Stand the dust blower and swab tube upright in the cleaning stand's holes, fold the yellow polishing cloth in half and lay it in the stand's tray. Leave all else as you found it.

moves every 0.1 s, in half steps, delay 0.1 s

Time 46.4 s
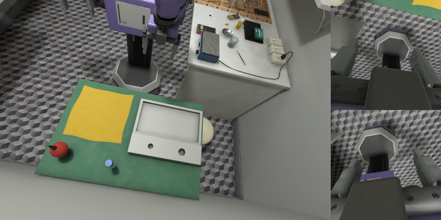C565 R432620407500600500401500513094e379598464 L514613354500600500401500513094e536597425

hold
B503500501
B511500504
B522500507
B533500511
B543501514
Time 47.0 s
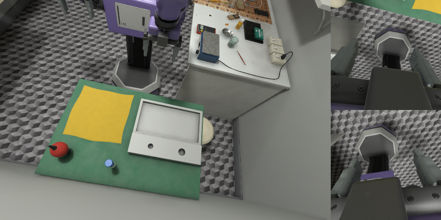C565 R432620399500600500401500511094e379598454 L516612347500600500401500511094e536597418

B551501518
B558501519
B564501520
B568501522
L502502498 B570501523
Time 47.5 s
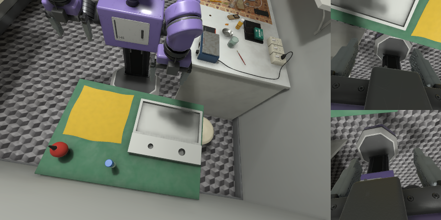C565 R436620364500600500400500504094e379598415 L524612318500600500400500504094e539597391

R502500498 B569502523
B567502522
B563501520
B558501517
L496498502 B550501516
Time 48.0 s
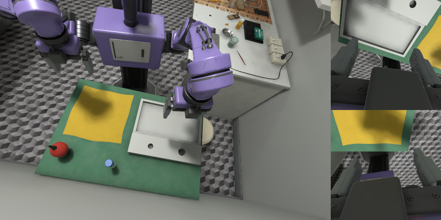C565 R444620326500600500400500496094e383598373 L535613287500600500400500496094e544597362

L498498502 B541501514
R500498506 B531500510
B521500506
B510500503
hold
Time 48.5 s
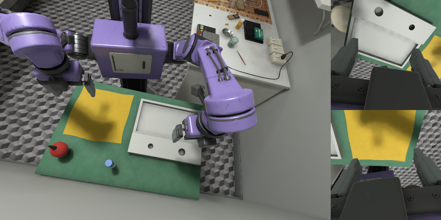C565 R448620309500600500400500493094e386598355 L540613274500600500400500493094e547597348

hold
hold
hold
hold
hold
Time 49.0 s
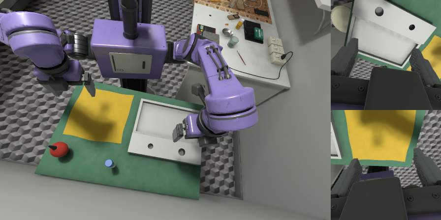C565 R448620310500600500400500493094e386598355 L540613275500600500400500493094e547597349

hold
hold
hold
R490508493494498498500 L480510497496508502495
R477518487488494497495 L456522493492518504487
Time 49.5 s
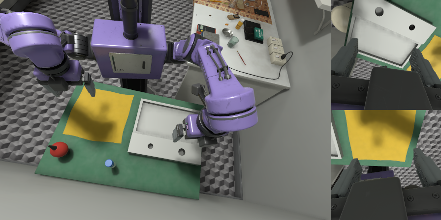C565 R448620310500600499400500492094e385599355 L539613275500600500400500494089e547596349

R461530478480488495500 L430536490486530505500
R450538471476486493496 L415542485482538507492
R446542467472484492500 L409548483480540507500
R444544465470484492497 L407548483479542509492
R444544465470484492500e433584508 L407548485479542509500
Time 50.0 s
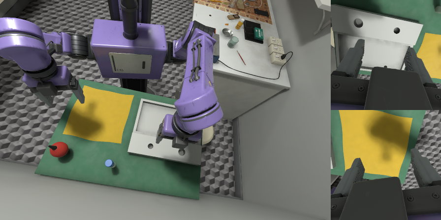C565 R438628304506598481402503482082e372612356 L521622272493599488402496521065e544591357

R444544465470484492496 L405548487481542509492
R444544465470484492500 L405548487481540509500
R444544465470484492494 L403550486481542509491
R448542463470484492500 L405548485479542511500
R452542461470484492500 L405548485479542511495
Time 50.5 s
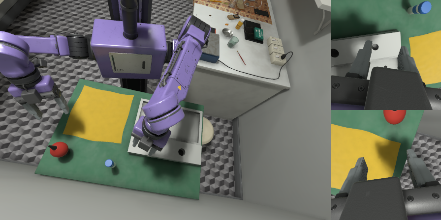C565 R425638296516591461405503469072e359630361 L500633269481596478415495552048e541590358

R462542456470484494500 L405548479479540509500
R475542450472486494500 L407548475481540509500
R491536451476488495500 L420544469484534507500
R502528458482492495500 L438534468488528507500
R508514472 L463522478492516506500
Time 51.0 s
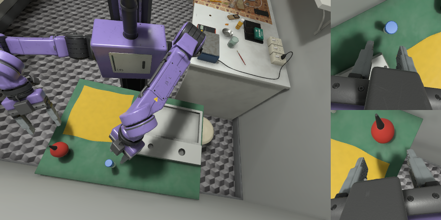C565 R420647286524581446409500459072e354641368 L481643263469591473433499574043e538594353

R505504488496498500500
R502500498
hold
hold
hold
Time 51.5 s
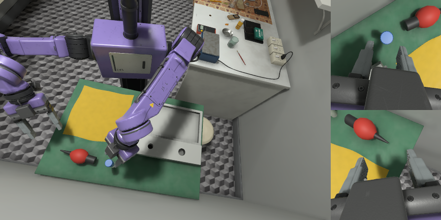C565 R421648284525580445409500458072e354641368 L479645262467590472435500576043e537595351

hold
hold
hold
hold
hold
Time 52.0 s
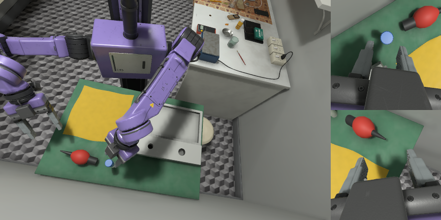C565 R421648284525580445409500458072e354641368 L479645262467590472435500576043e537595351

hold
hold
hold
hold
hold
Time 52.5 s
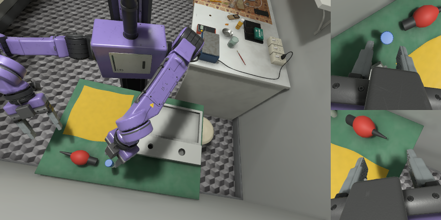C565 R421648284525580445409500458072e354641368 L479645262467590472435500576043e537595351

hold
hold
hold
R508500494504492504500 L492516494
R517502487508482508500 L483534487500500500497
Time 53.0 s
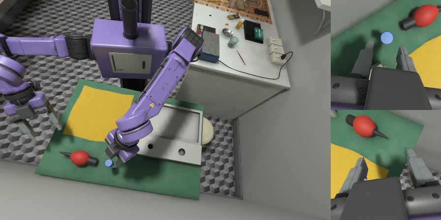C565 R421648284525580446410499457072e354640368 L479645262467590472435500576043e537595351

R527502480513472513500 L477548481
R531504476515466517500 L479550479500500500497
R536502474515462519500 L483542483
R536502474515462521500e540470436 L487532489500500500497
R536502474515462521500e546472435 L492518494
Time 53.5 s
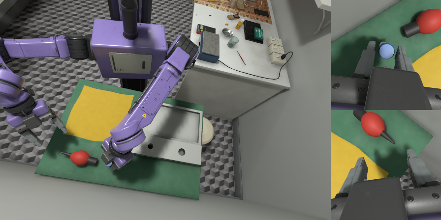C565 R427648279526589462424495435072e360633356 L475655258467590472435500576034e534600347

R536504474517462521500 L496508498500500500497
R536506472517462519500
R536508472517462519500 L500498502500500500497
R536510470515462519500
R536512470515462521500 L500500500500500500497
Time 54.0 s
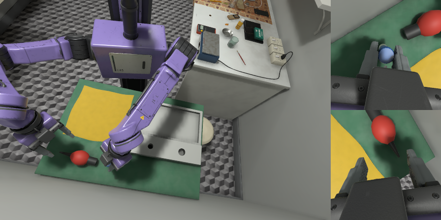C565 R435650272521596481447495415072e373627342 L474656258467590472435500576028e533601346

R538516468515462521500
R538520468515464519500
R534520472513468517500e567498454
R525518477509476513500
R515510487506486508500
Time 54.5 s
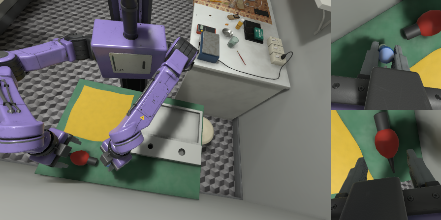C565 R443654266510599497472499404072e388625331 L474656258467590472435499576026e533601346

L500500500500500500497
L500500500500500500496
L500500500500500500508
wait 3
R502522500 L504476502498500500500
R502542498 L510450505498498500500
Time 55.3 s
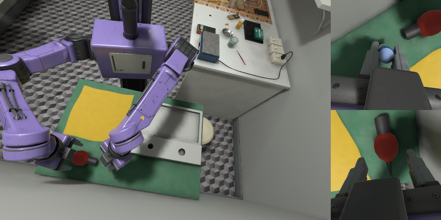C565 R444654265508600498474500403072e390625330 L474656258467590472435499576026e533601346

R502558498 L525424511498496502500
R502556500 L543418522498494504500
R504548500 L568438536496492506500
R504540500500498500497 L587466547494490506500
R504534500500498500496e494520496 L601490552494488506500
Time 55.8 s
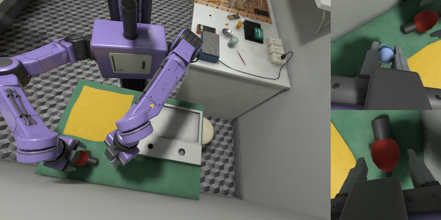C565 R444666265508600498474500403072e387630329 L483641262466588468432500573026e542592356

R504532500e494522496 L605498554494488506500
R502532500500500498497 L605500554496488506500
R502528500 L601502554496490506500
R502518500500500500497 L587504547496490506500
L570506536496492504500
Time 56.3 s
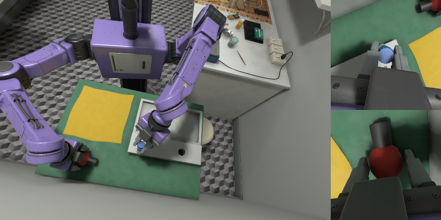C565 R445673265509600498475500403062e386633328 L506641273464585461426500567026e560584373

R500502500500500500497 L545516523
L525526511
R498502500500500500497 L510524505
L502512502500498500500
R500500500500500500497
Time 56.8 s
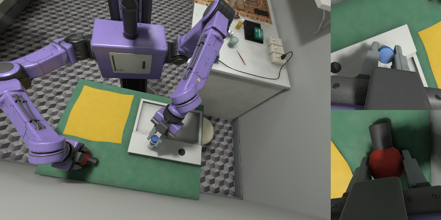C565 R445674265509600498475500403056e386633328 L514645277465584458424500565026e564584377

hold
R500498500500500500497 L500500500
R500496500498500500500
R500478502494494504500 L498506498
R500456504487486509497 L498512498500500502500
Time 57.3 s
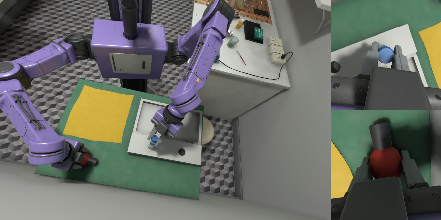C565 R445673265509600498475500403052e386633329 L514645278465584458423500564026e564584377

R503436512483478515500 L500514502
R509428521479472519500e501470510 L504512504
R516432531477468521500 L504508504502500498500
R522440539475468521497 L500508500504500496500
R526448544475468521500 L494512496508500492500
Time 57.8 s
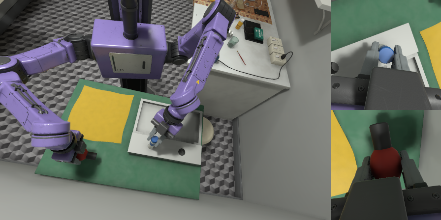C565 R447660269498599484495484402050e386626331 L514648278465584459423499564026e564584376

R529452548475468521500 L492516492511500491500
R531454548475468521500 L490522491511500491500
R531454548477468519500 L492526492510500493500
R526460542479474517500 L494526496508500494500
R520468533485480513500e504488504 L498520496
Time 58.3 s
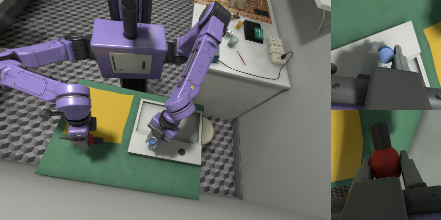C565 R453649279490592463523466409049e386620334 L512652276470589465423499564026e559585371

R513482519492488508500e502496500 L498514498502500498500
hold
hold
hold
R500500500500500500500 L500500500500500500521
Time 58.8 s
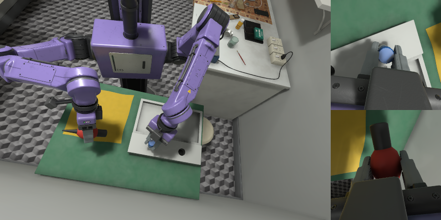C565 R455646282489590457531462413049e386619334 L512654276471590467423499564026e558585370

hold
hold
L500500500
hold
hold
